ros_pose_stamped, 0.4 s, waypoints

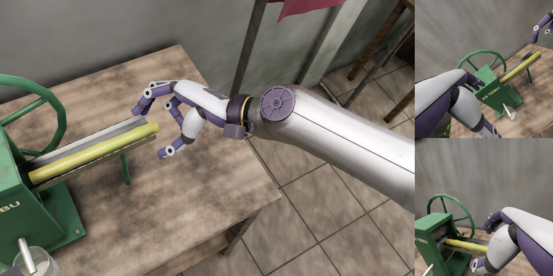R 630 37 356, 2 70 -71, 97 16 18, 70, tips 16 8 137, 26 94 138, 6 95 138, -11 31 88. L 486 302 424, 0 0 -100, -99 -13 0, 106, tips 17 12 136, 28 -115 137, 6 -116 138, -18 -116 134. Camera 314 122 915, 42 -26 -87, -36 -93 11
right_pose: {position: {x: 0.6301, y: 0.0368, z: 0.3564}, orientation: {x: -0.574, y: -0.726, z: -0.302, w: 0.227}}
right_gripper: {position: 0.0702}
right_thumb: {thumb_x: 0.0164, thumb_y: 0.0080, thumb_z: 0.1368}
right_index: {index_x: 0.0264, index_y: 0.0944, index_z: 0.1380}
right_middle: {middle_x: 0.0055, middle_y: 0.0950, middle_z: 0.1377}
right_ring: {ring_x: -0.0109, ring_y: 0.0307, ring_z: 0.0880}
left_pose: {position: {x: 0.4859, y: 0.3018, z: 0.4235}, orientation: {x: 0.753, y: -0.658, z: 0.000, w: 0.000}}
left_gripper: {position: 0.1056}
left_thumb: {thumb_x: 0.0165, thumb_y: 0.0121, thumb_z: 0.1358}
left_index: {index_x: 0.0284, index_y: -0.1149, index_z: 0.1373}
left_middle: {middle_x: 0.0055, middle_y: -0.1156, middle_z: 0.1378}
left_ring: {ring_x: -0.0176, ring_y: -0.1161, ring_z: 0.1338}

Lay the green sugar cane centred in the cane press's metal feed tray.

right_pose: {position: {x: 0.6273, y: 0.0340, z: 0.3582}, orientation: {x: -0.574, y: -0.727, z: -0.300, w: 0.228}}
right_gripper: {position: 0.0704}
right_thumb: {thumb_x: 0.0166, thumb_y: 0.0078, thumb_z: 0.1367}
right_index: {index_x: 0.0266, index_y: 0.0943, index_z: 0.1380}
right_middle: {middle_x: 0.0055, middle_y: 0.0953, middle_z: 0.1374}
right_ring: {ring_x: -0.0108, ring_y: 0.0306, ring_z: 0.0876}
left_pose: {position: {x: 0.4858, y: 0.3017, z: 0.4236}, orientation: {x: 0.753, y: -0.658, z: 0.000, w: 0.000}}
